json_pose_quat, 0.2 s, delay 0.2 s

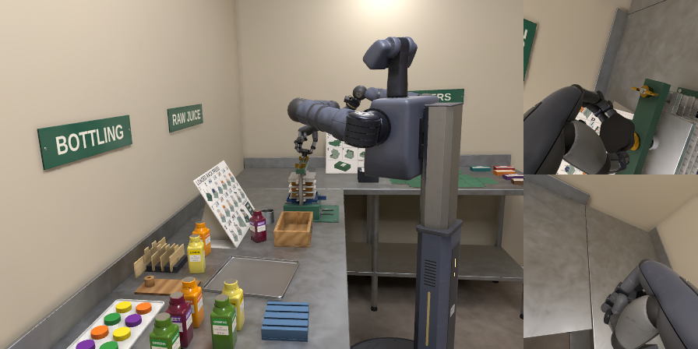R 539 -450 1166, 0 0 -100, 100 0 0, 0, tips 21 44 81, 17 48 125, 6 44 74, -10 40 66, -22 38 59. L 530 -119 1118, 0 39 -92, -100 0 0, 48, tips 15 -15 124, 23 -78 125, 6 -77 125, -10 -43 56, -22 -42 51. Base. Camera -547 1422 1414, 64 -74 -21, -76 -65 -5
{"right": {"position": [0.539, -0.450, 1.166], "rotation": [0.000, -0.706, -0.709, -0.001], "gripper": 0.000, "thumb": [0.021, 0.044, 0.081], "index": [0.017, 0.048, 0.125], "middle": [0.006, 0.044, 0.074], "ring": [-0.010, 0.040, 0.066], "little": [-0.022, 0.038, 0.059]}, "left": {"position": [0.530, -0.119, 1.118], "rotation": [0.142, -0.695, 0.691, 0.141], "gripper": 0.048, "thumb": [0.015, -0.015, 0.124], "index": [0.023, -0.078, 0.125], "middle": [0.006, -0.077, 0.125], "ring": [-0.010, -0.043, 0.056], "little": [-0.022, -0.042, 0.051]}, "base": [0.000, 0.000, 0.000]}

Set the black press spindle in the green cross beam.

{"right": {"position": [0.539, -0.450, 1.167], "thumb": [0.022, 0.045, 0.081], "little": [-0.022, 0.039, 0.060]}, "left": {"position": [0.530, -0.107, 1.120], "rotation": [0.082, -0.703, 0.701, 0.084], "gripper": 0.034, "thumb": [0.017, -0.036, 0.120], "index": [0.023, -0.067, 0.124], "middle": [0.006, -0.068, 0.123], "ring": [-0.011, -0.042, 0.056]}}
